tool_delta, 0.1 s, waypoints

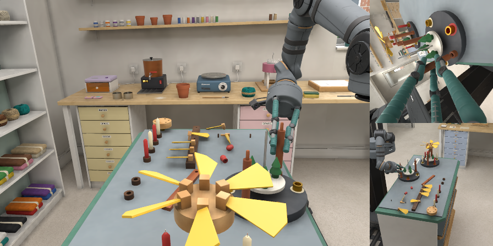R 235 310 670, -31 54 -78, -30 73 62, 26. Base. Camera 1256, -1 33 94, 100 4 0

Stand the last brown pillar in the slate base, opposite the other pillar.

R496508506501501500474 B500500500
